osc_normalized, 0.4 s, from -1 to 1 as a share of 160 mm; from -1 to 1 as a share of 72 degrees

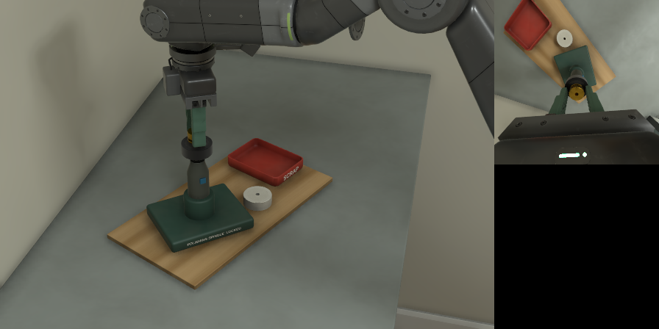R 683 -196 189, 0 0 -100, -47 88 0, 35. Camera 356 798 828, 20 -81 -56, -97 -24 0

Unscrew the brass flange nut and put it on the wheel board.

[-0.002, -0.001, -0.002, -0.004, 0.001, -0.717, 0.37]
